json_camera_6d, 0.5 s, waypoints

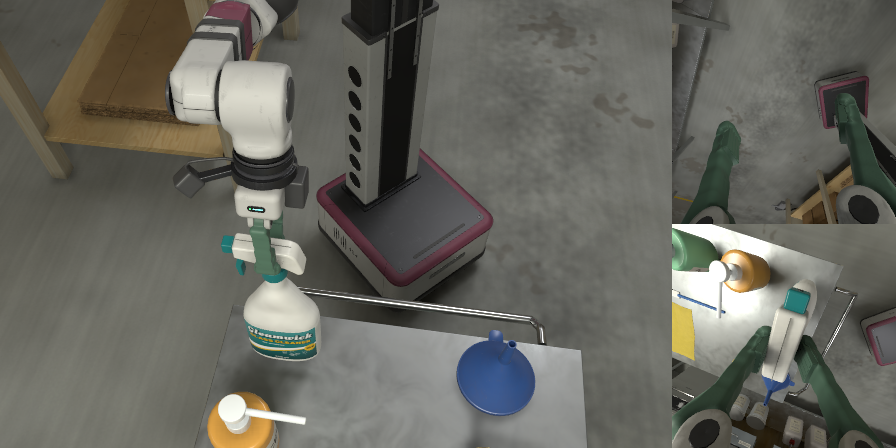R -78 33 755, -2 74 68, 13 -67 73, 24. L 804 -389 1060, 3 56 83, -81 50 -31, 100. Camera 1800, -3 -56 -83
{"right": {"position": [-0.078, 0.033, 0.755], "rotation": [-0.991, -0.105, 0.086, 0.135, -0.667, 0.733], "gripper": 0.024}, "left": {"position": [0.804, -0.389, 1.060], "rotation": [0.589, 0.661, -0.464, -0.807, 0.500, -0.312], "gripper": 0.100}}

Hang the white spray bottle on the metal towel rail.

{"right": {"position": [-0.059, -0.006, 0.739], "rotation": [-0.999, 0.048, -0.020, -0.047, -0.663, 0.747], "gripper": 0.000}, "left": {"position": [0.804, -0.390, 1.061], "rotation": [0.589, 0.661, -0.465, -0.808, 0.500, -0.313], "gripper": 0.100}}
